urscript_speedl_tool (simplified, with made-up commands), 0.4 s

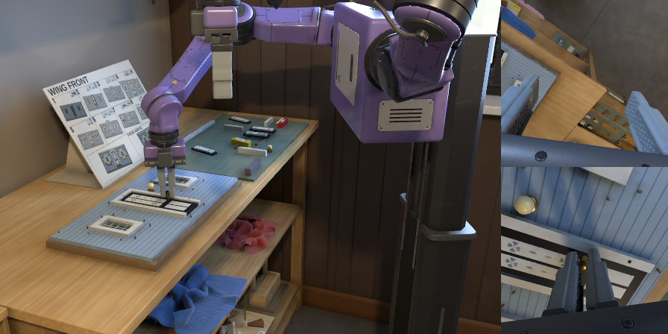R -205 543 1211, 0 100 0, 99 0 15, 10. L -47 204 880, 0 100 0, 6 0 -100, 94. Base. Camera 600, 0 37 93, 100 1 0

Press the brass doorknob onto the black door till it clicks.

right: speedl(in_tool([0.000, -0.001, 0.011, 0.00, 0.00, 0.00]), a=5)
right: rq_move(255)
left: speedl(in_tool([0.000, 0.000, 0.000, 0.00, 0.00, 0.00]), a=5)
left: rq_move(0)
set_base([0.000, 0.000, 0.000])
